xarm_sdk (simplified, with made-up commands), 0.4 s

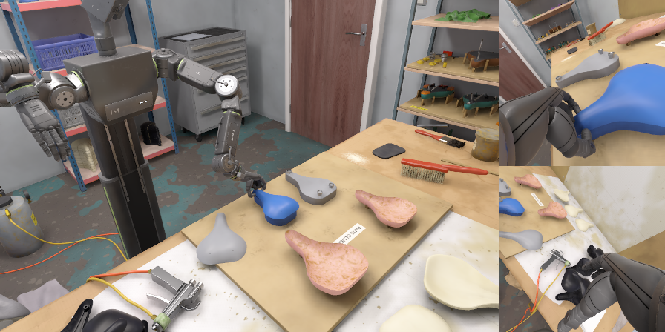R 433 -359 479, -20 -2 -98, 97 13 -20, 81, tips 13 -10 103, 18 89 104, 3 90 105, -11 90 102, -24 88 86. L 556 225 57, 32 1 -95, -9 -100 -4, 16, tips 13 -19 91, 14 -58 92, 5 -37 59, -8 -34 52, -18 -34 47. Base. Camera 1305 -546 831, -61 60 -51, 72 69 -6
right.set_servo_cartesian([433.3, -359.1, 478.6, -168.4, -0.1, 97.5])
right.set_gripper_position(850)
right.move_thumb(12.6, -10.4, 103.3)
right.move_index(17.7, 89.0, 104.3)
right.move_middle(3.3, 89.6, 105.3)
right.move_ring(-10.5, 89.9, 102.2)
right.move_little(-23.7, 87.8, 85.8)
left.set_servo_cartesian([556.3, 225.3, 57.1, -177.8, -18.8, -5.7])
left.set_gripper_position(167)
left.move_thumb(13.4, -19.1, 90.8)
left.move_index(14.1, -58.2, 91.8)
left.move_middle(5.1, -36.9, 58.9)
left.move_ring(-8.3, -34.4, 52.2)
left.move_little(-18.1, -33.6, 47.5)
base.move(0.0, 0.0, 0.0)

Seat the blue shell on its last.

right.set_servo_cartesian([433.3, -358.9, 478.7, -168.4, -0.1, 97.5])
left.set_servo_cartesian([556.9, 225.2, 56.7, -177.8, -19.0, -5.6])
left.set_gripper_position(192)
left.move_thumb(13.5, -17.1, 90.8)
left.move_index(14.3, -60.7, 92.0)
left.move_middle(5.1, -36.9, 58.3)
left.move_ring(-8.4, -34.1, 51.4)
left.move_little(-17.9, -33.6, 47.6)
base.move(0.0, 0.1, 0.0)
